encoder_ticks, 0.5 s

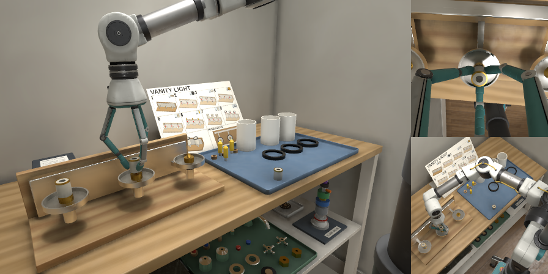R joints 85 10 -108 70 -88 70 6, 545 66 132, 0 0 -100, -59 -81 0, 20, tips 0 -16 198, 13 8 199, -14 9 198. Torso joints 515. Base. Camera 36 349 369, 66 -69 -30, -73 -68 -3
3019,2162,815,2841,1046,2847,2117,20,0,-16,198,13,8,199,-14,9,198,515,0,0,2048

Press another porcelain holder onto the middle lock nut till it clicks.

3002,2155,809,2822,1041,2838,2109,35,0,14,185,-25,-15,178,24,-16,177,514,0,0,2048
